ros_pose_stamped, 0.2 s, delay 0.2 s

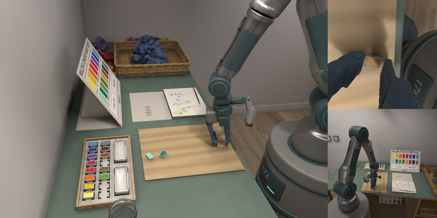R 294 -143 40, -23 8 -97, -92 30 24, 30. Base. Camera 680 553 671, -16 -82 -55, -98 17 4
pose: {position: {x: 0.2936, y: -0.1430, z: 0.0403}, orientation: {x: 0.582, y: -0.804, z: -0.098, w: 0.071}}
gripper: {position: 0.0301}
base: {forward: 0.0000, left: 0.0000, turn_left: 0.000}

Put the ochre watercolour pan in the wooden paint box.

pose: {position: {x: 0.2928, y: -0.1428, z: 0.0402}, orientation: {x: 0.582, y: -0.804, z: -0.099, w: 0.071}}
gripper: {position: 0.0341}
